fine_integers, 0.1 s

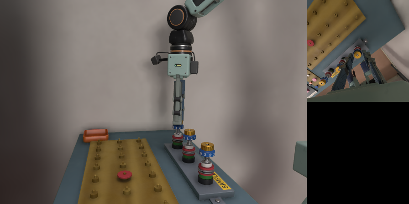R 358 -275 968, 0 0 -100, -44 -90 0, 36. Base. Camera 568 377 1125, -19 -97 -17, -98 20 1
35836,-27480,96793,-30615,7015,-61,3646,0,0,0

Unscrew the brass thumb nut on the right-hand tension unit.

35836,-27480,96793,-30132,8872,-62,2145,-14,-2,0
